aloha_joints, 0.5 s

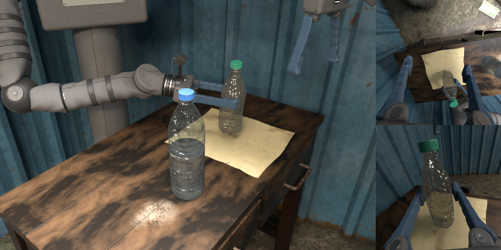R joints 31 5 -80 96 -17 -30 65, 412 305 138, 48 87 -14, 88 -48 -2, 64. L joints 84 59 -74 85 130 -125 82, 562 430 270, 0 0 -100, 21 -98 0, 124. Camera 1129 -103 531, -80 31 -51, 36 93 -1
[1.458, 1.036, -1.284, 1.491, 2.265, -2.187, 1.425, 1.00, 0.541, 0.080, -1.401, 1.678, -0.292, -0.519, 1.136, 0.52]

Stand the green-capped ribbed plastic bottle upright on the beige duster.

[1.458, 1.036, -1.284, 1.491, 2.266, -2.186, 1.424, 1.00, 0.490, 0.053, -1.368, 1.589, -0.420, -0.400, 1.130, 0.47]
